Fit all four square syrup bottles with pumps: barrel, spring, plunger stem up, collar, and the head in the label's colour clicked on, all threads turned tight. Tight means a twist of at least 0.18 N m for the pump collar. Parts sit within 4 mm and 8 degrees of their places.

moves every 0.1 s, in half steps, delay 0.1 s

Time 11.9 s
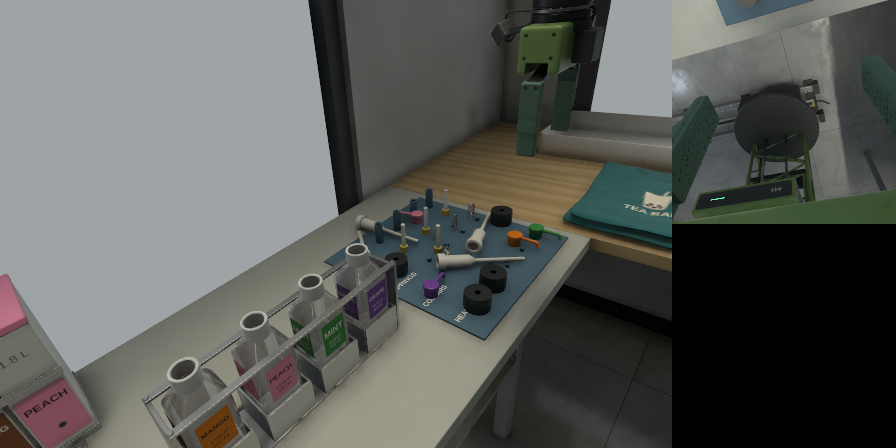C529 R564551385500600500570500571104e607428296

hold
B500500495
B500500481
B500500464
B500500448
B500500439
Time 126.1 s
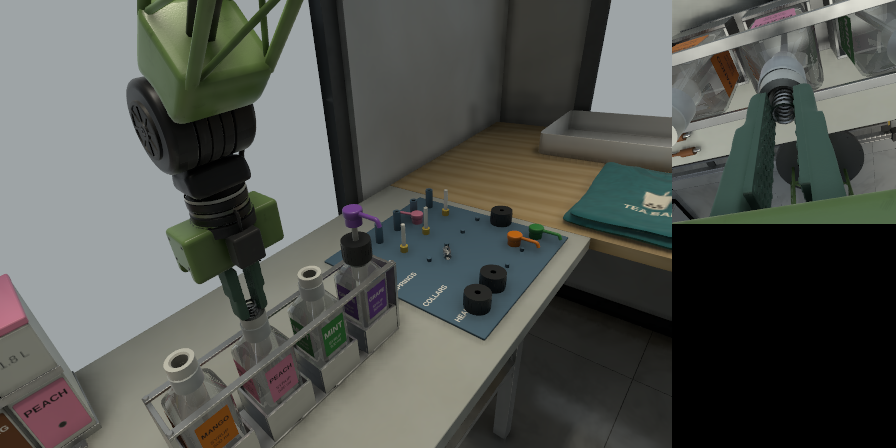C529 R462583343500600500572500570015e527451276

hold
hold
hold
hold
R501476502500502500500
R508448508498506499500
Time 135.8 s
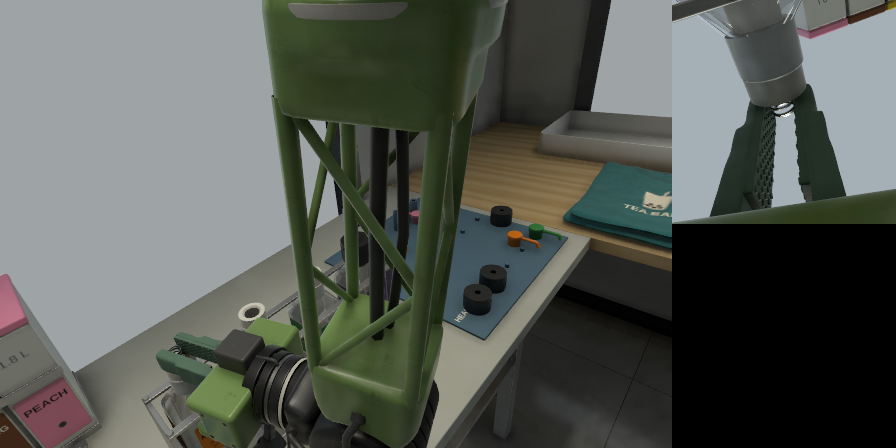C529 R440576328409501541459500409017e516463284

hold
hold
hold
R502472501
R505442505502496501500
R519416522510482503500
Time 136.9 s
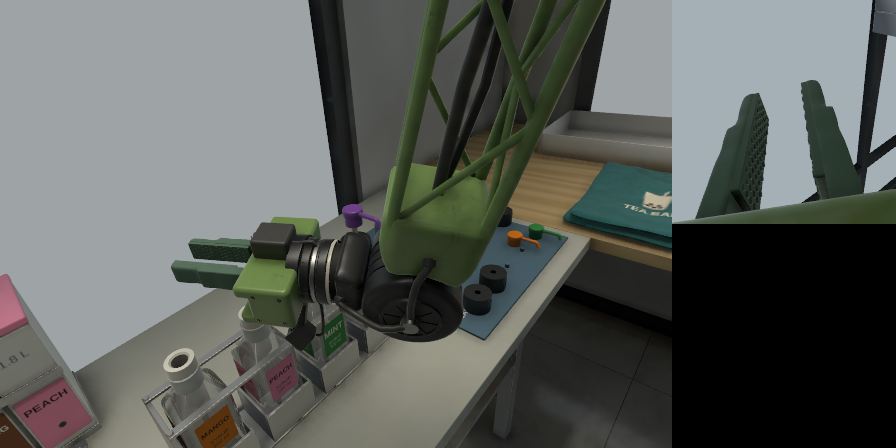C529 R449552339402493517483513402025e540452288

R571456585530462497500
R574470590530464495500
R575482592531464492500
R577494593532466490500
R577508593534468488500
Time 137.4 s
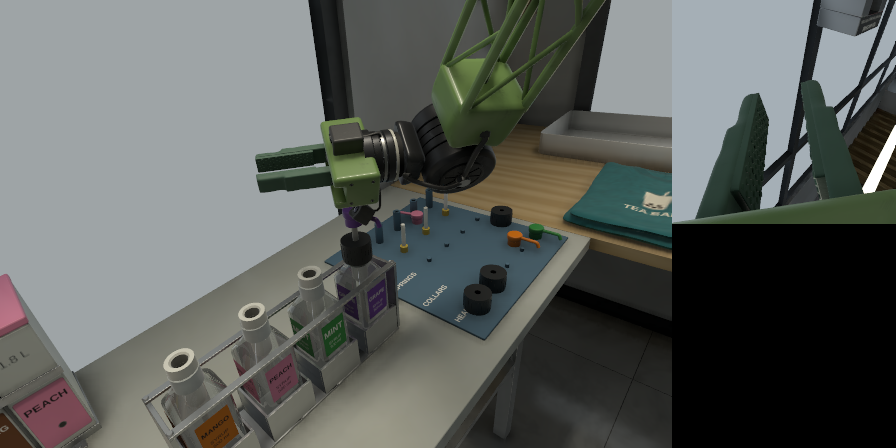C529 R466541360401496485513536408025e559455304

R577518593535468486500
R579526595535470484500
R578534597536470482500
R577540594536472481500
R576548596537474479500
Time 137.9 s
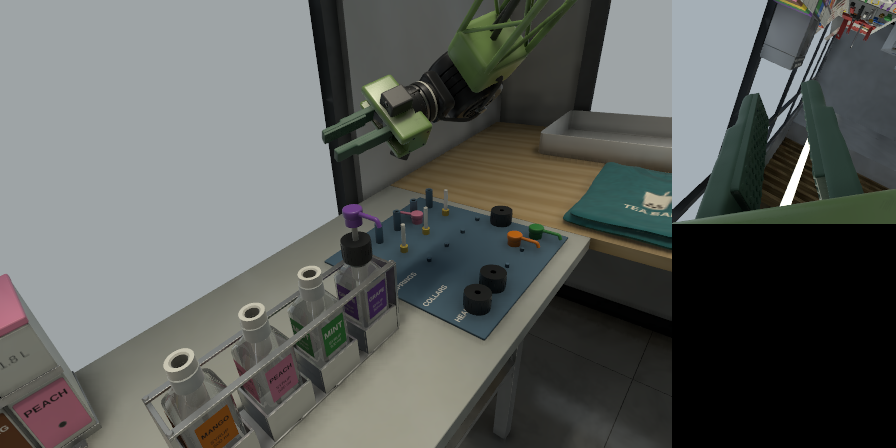C529 R489546388413521456547560435025e569469322

R578552597537476477500
R576556598538478475500
R574562598538480473500
R576566598539480471500
R574570598539482469500
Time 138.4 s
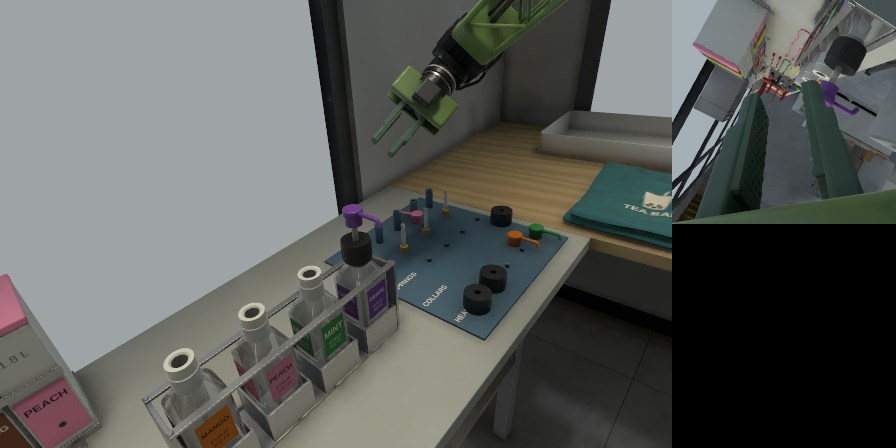C529 R510560414432555452572563470025e574486338

R574570598540484467500
R574572598538486465500
R575576600539486463500
R573576600539488461500
R574574598538490458500
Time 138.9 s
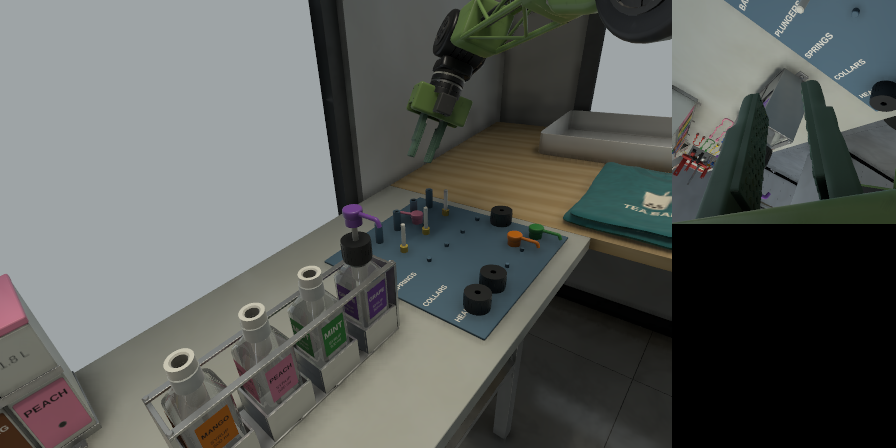C529 R530579441460586468591542501025e575502349

R571574593535492460500
R566572588535494462500
R550556569529496468500
R533540548521498476500
R516522527512498487500
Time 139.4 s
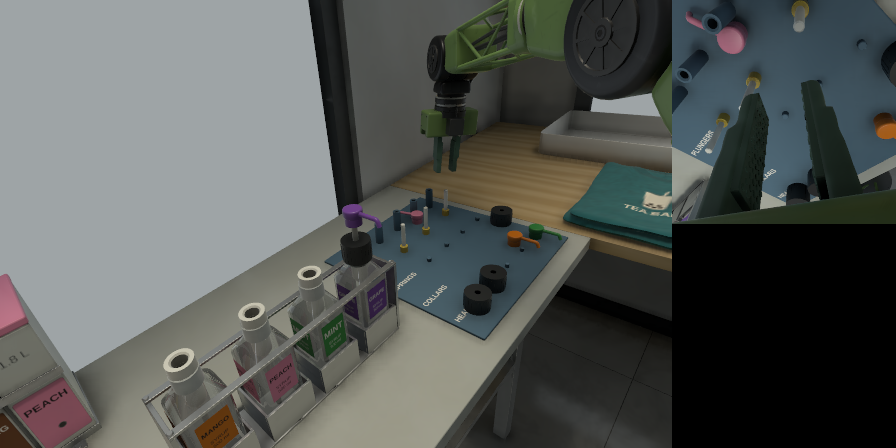C529 R549597464494600495599507516025e573515355

hold
R498502499
hold
hold
hold
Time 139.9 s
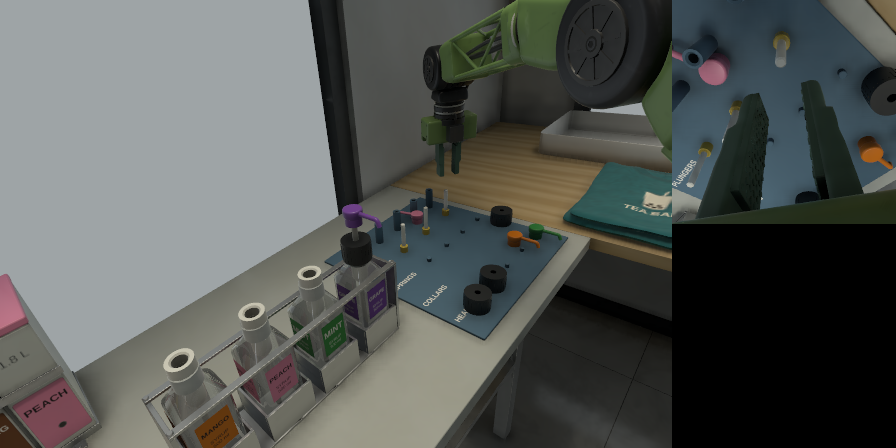C529 R551600468500600500599500517025e572516356

hold
R498500499
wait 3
R498524508
R498550516
R498570514498500499500
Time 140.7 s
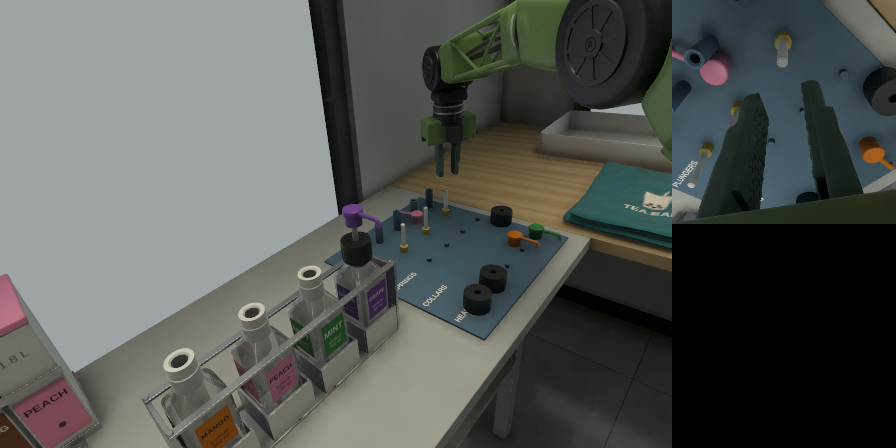C529 R551601468500600501599500517025e572517356

R501564504
R500554500
R500544500
R500524500
hold
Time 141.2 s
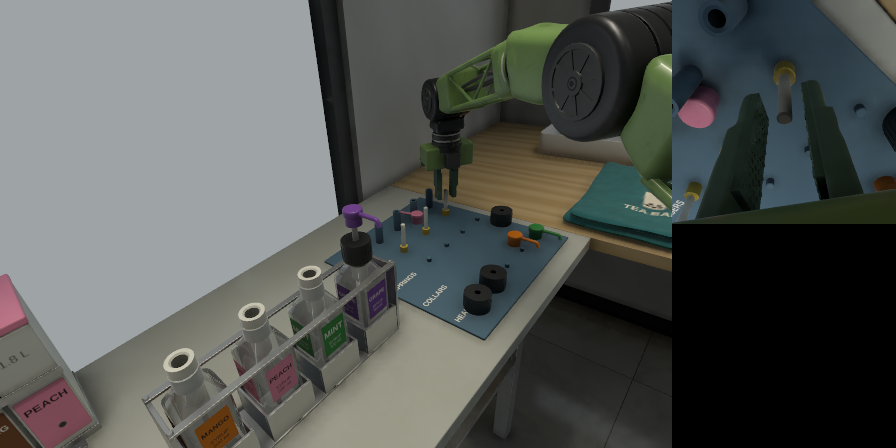C529 R550617470500600499599500517025e571526360

hold
R500500500500502500482
hold
R500500500500500500500
hold
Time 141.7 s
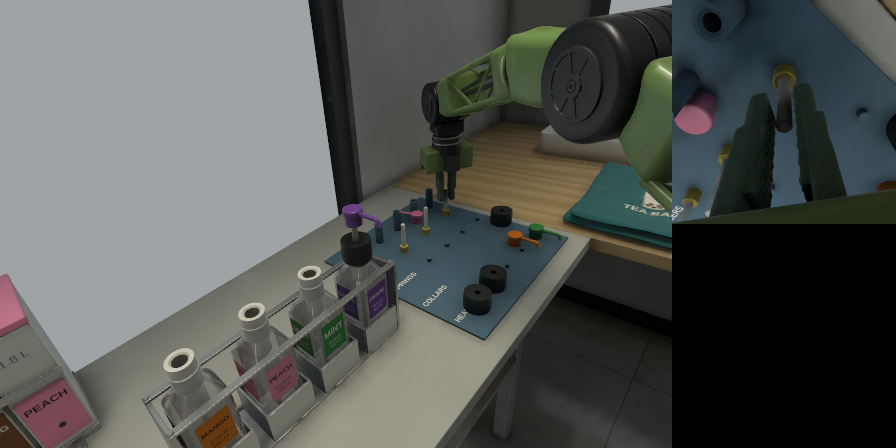C529 R550618470500600500599500516010e571526360

hold
hold
R500500500500500500497
hold
hold
hold
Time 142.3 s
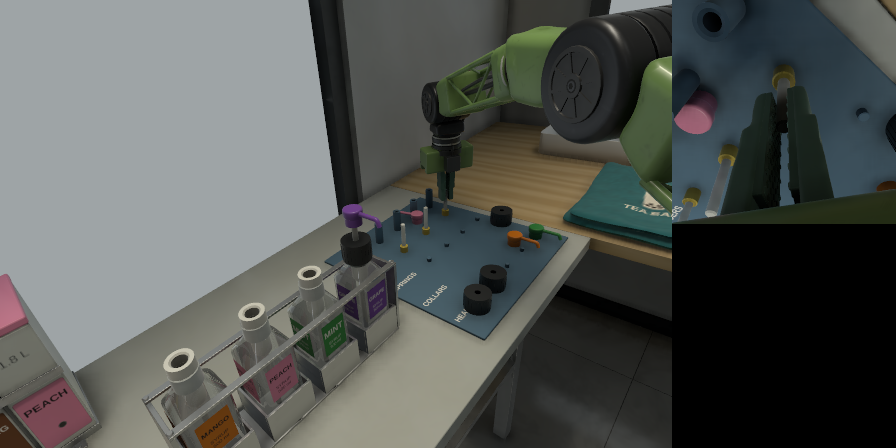C529 R550618470500600500599500516008e571526360

hold
R497476497
R490450491500498500500
R468432473500494500500
R444432452500492500500
R428432434500490500500
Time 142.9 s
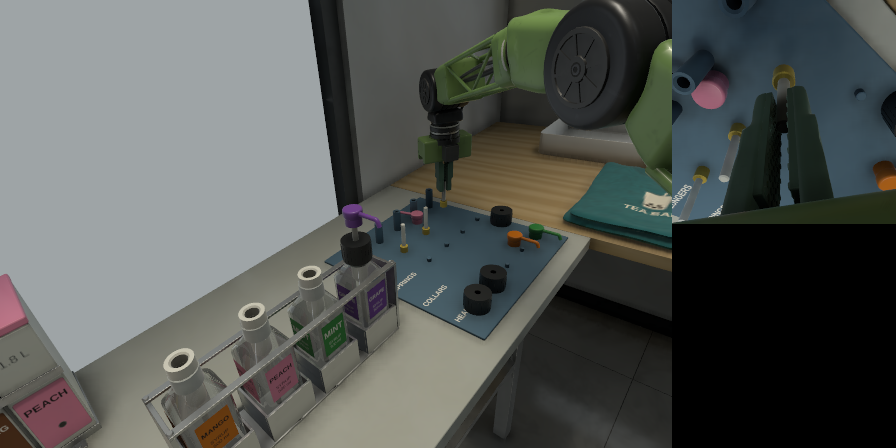C529 R548609468500600500598500518008e570520357

R430432428500488500500
R429438424500488500500
R430442420498488499500
R431444416498488499500
R434448414500488500500
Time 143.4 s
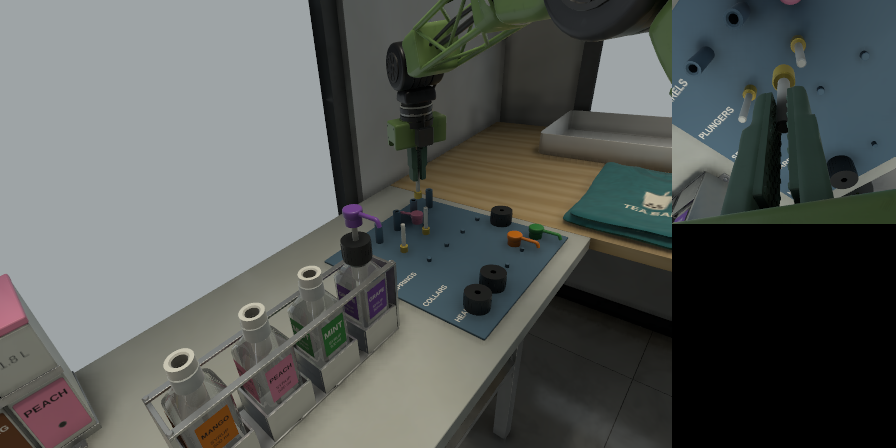C529 R531594451500600500596500527008e560496342

R432450412500488500500
R433452410498488499500
R435458409498488499500
R436456405498488501500
R436458405499490502500
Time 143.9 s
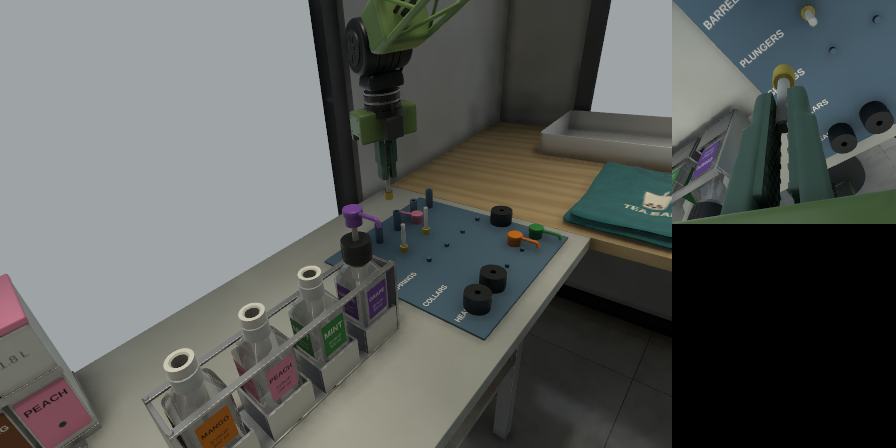C529 R511580425500600500592500539008e552476324

R438464405500490500500
R439464401498488499500
R439466399498488499500
R442472398498488499500
R444474397500488500500
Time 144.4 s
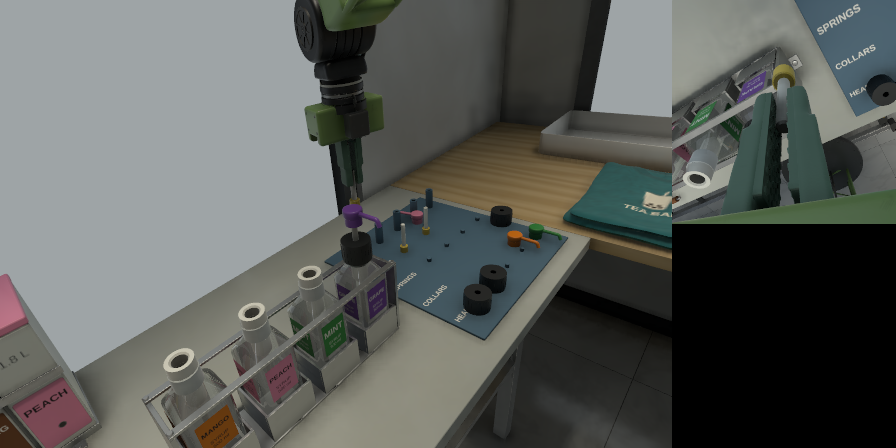C529 R496570401500600500588500547008e545461304

R447480393500488500500
R450486392498488501500
R459496394498490501500
R471506404498490499500
R485514424500492500500
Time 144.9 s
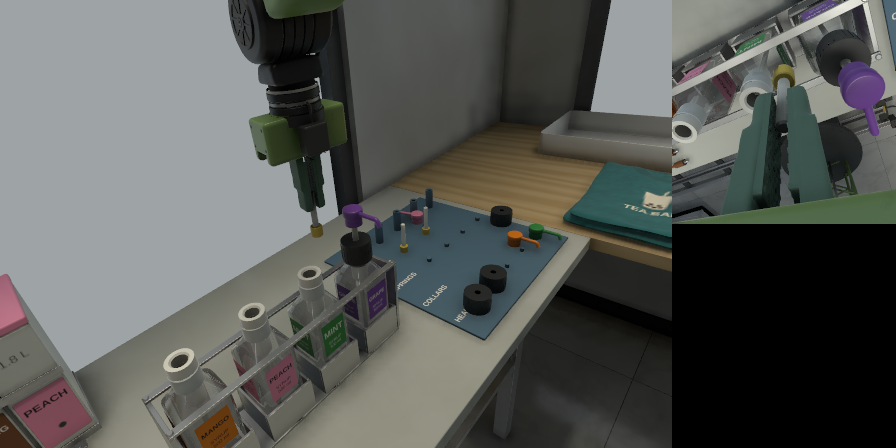C529 R482565370500600500582500557008e541449286

R496520451500494500500
R502514476
hold
hold
hold
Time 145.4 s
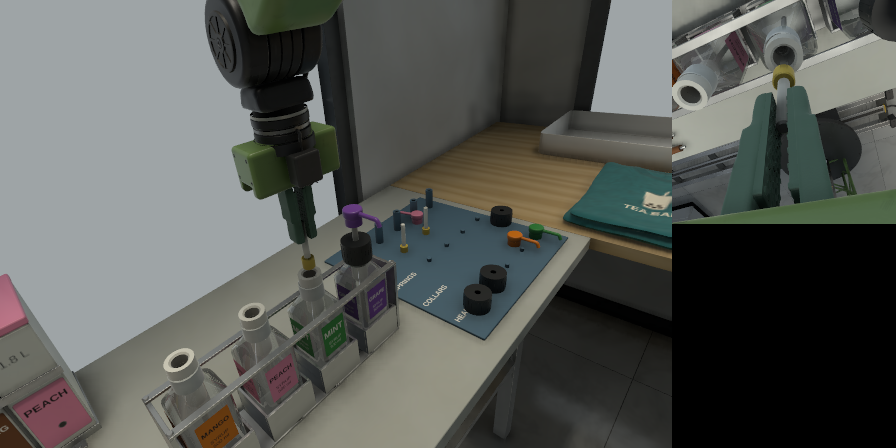C529 R480568358500600500579500561008e541446279

hold
hold
R502500501
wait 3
R496510507
R493518513
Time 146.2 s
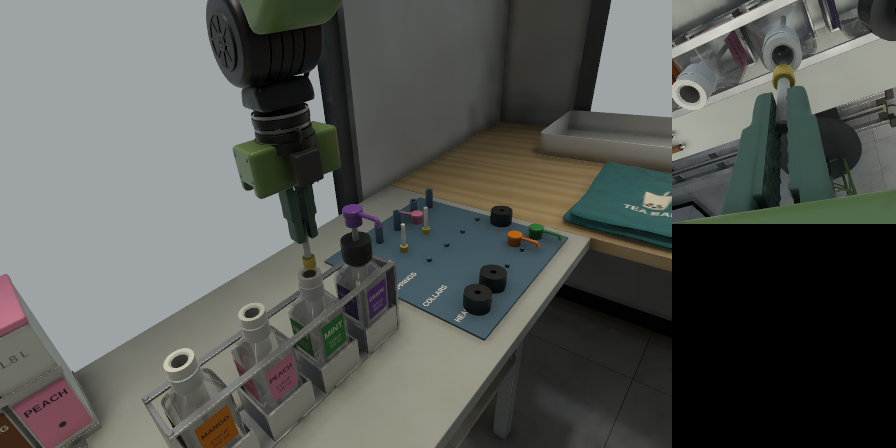C529 R480568358500600500579500561008e541446279

R493520511
R497516503
R500520500
R500528500
R500530500
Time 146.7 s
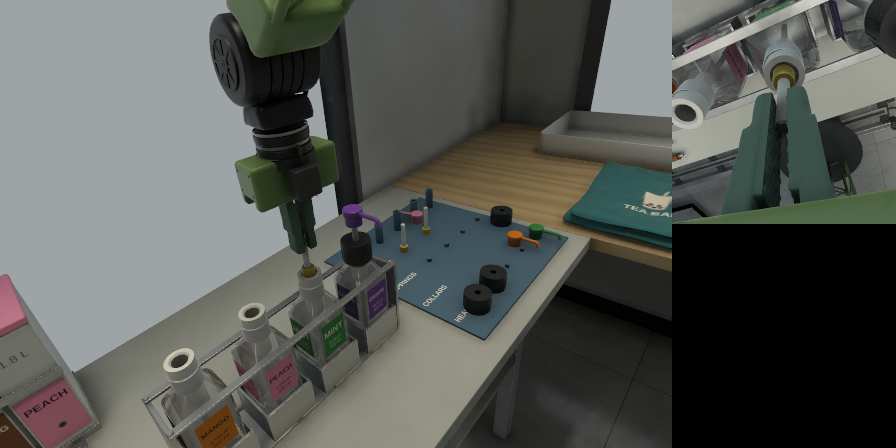C529 R479574360500600500579500561008e539449282

R500530500
R500520500
R500508500
hold
hold
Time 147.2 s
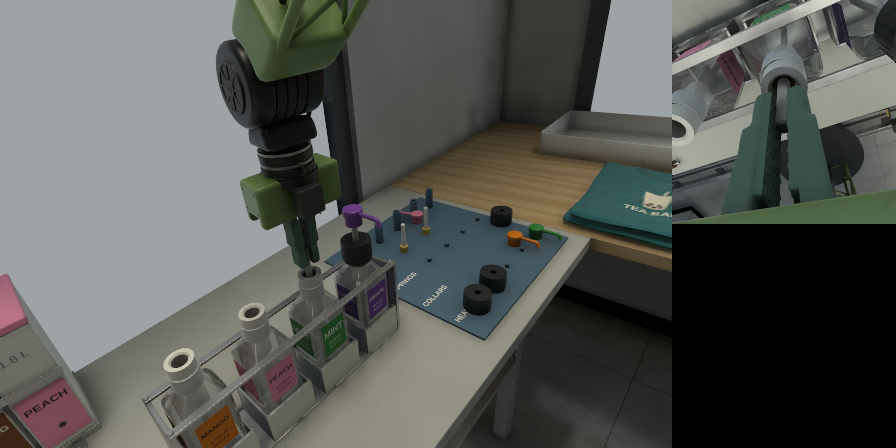C529 R479579360500600500579500561008e537450284

R500500500500500500514
hold
hold
hold
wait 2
R500472500
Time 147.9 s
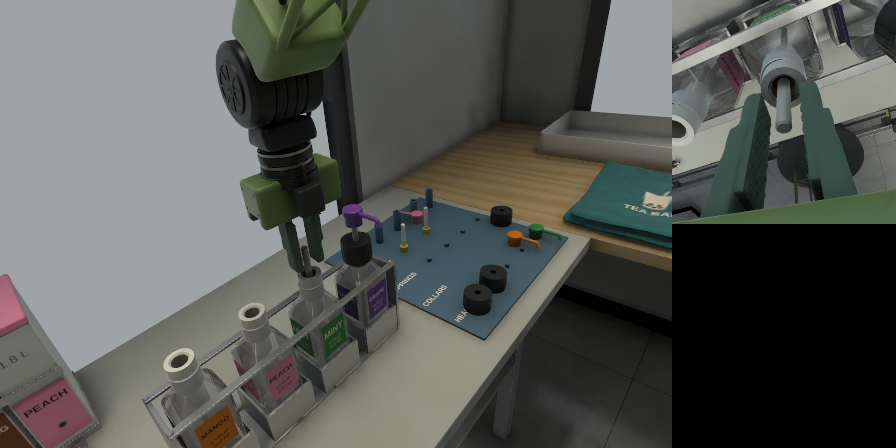C529 R479579360500600500579500561022e537450284

R501442504500502500504
R511422520500504500500
R524426541500506500500
R543452571500510500500
R556486595500510500500
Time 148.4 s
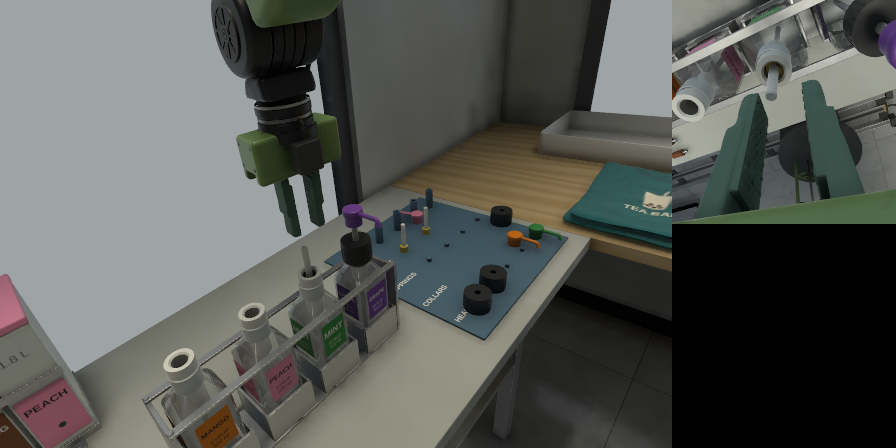C529 R481565364500600500581500559026e542447282

R562524609500510500500
R562538609500510500500
R561548605500510500500
R560558604500512500500
R561560601502512501500
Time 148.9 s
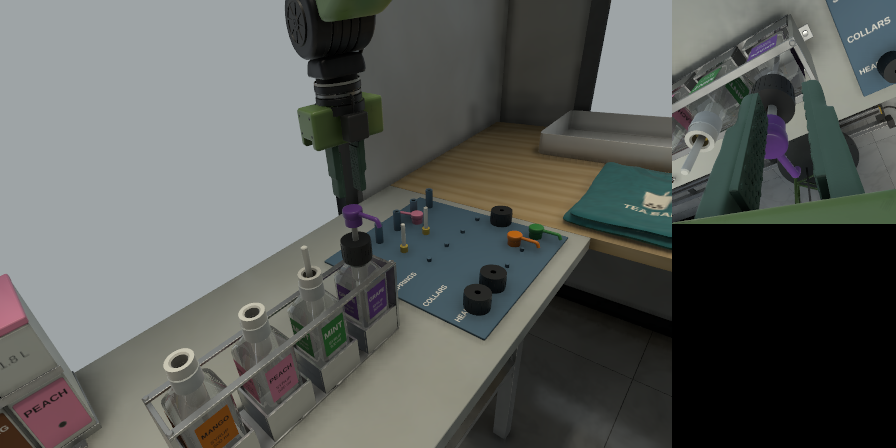C529 R497569391500600499586501551026e547457300

R559564598502510501500
R558568596502510501500
R556572595501510498500
R551572590501510498500
R547570581502510501500
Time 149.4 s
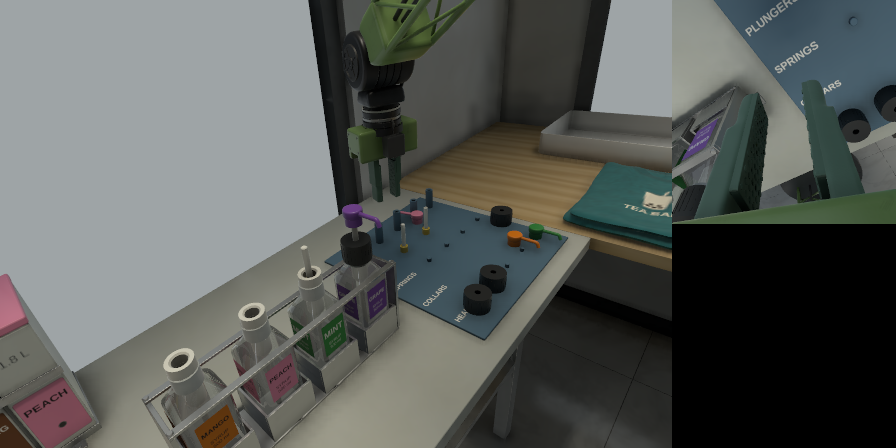C529 R512587418500600499591501542026e552474321

R536556561502508501500
R524542541
R509522519502502501500
hold
hold
